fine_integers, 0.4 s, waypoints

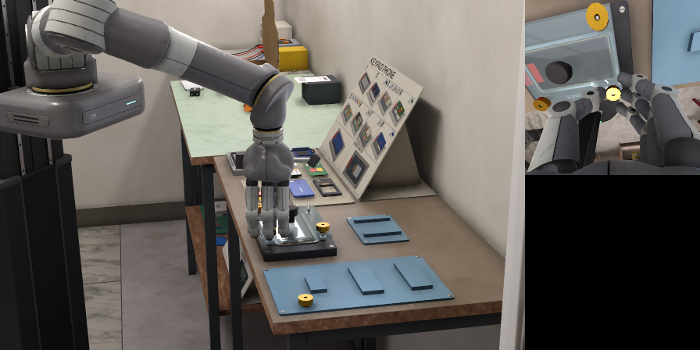R 521 67 861, 0 0 -100, 44 -90 0, 22, tips 0 -22 176, 30 16 177, 0 23 178, -30 17 177. Camera 1349 -1352 1523, -48 81 -32, 86 50 -2
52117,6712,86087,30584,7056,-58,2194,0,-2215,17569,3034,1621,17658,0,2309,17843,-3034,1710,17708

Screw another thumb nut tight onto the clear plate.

52280,6586,86122,30776,-6241,-71,760,0,-1748,17434,3034,1717,17743,0,1723,17657,-3034,1858,17727
